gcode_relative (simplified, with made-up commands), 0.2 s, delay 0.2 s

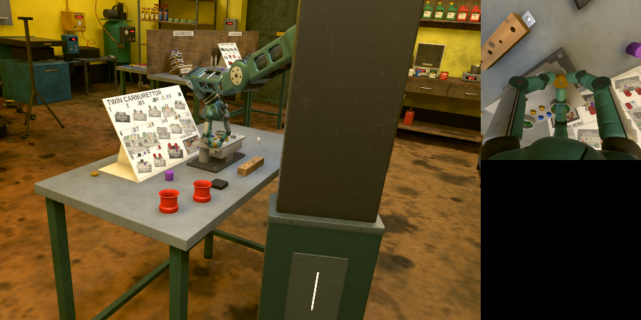R 461 334 109, 0 0 -100, -7 100 0, 20, tips 0 -19 152, 16 9 152, -15 9 151. Base. Camera -865 132 545, 94 7 -35, 10 -99 7

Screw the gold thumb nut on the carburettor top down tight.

G91 G1 X-0.1 Y-1.0 Z-0.6 A0.1 B0.1 C20.2 S25.6
M100 (thumb) 0.0 -1.3 0.3
M100 (index) 1.8 1.5 0.2
M100 (middle) -1.4 1.2 0.1
